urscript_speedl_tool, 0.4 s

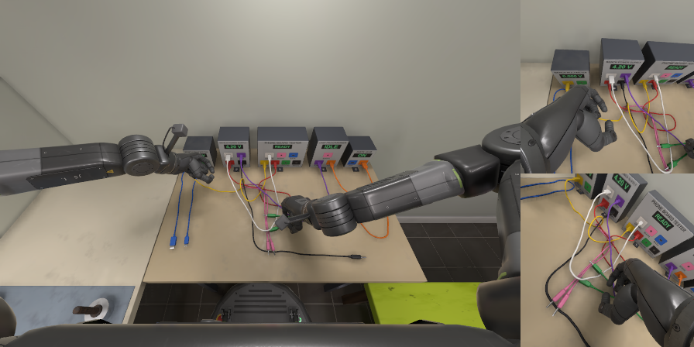R 86 550 232, -10 98 -15, -27 12 95, 5, tips 18 33 107, 18 62 108, 6 44 74, -10 41 66, -22 39 60. L -146 471 354, 65 74 -16, 16 -34 -93, 9, tips 18 -30 107, 18 -64 108, 7 -44 75, -10 -40 66, -21 -39 59. Base. Head 0 50. Camera 1383, 0 79 61, 100 0 0

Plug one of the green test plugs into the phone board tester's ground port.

speedl(in_tool([0.037, 0.004, 0.044, 0.00, 0.01, 0.06]), a=5) # right
rq_move(241) # right
set_thumb([0.000, 0.000, 0.000]) # right
set_index([0.000, 0.000, 0.000]) # right
set_middle([0.000, 0.000, 0.000]) # right
set_ring([0.000, 0.000, 0.000]) # right
set_little([0.000, 0.000, 0.000]) # right
speedl(in_tool([0.000, 0.000, 0.000, 0.00, 0.00, 0.00]), a=5) # left
rq_move(231) # left
set_thumb([0.000, 0.000, 0.000]) # left
set_index([0.000, 0.000, 0.000]) # left
set_middle([0.000, 0.000, 0.000]) # left
set_ring([0.000, 0.000, 0.000]) # left
set_little([0.000, 0.000, 0.000]) # left
set_base([0.000, 0.000, 0.000])
set_head([0.00, 0.00])
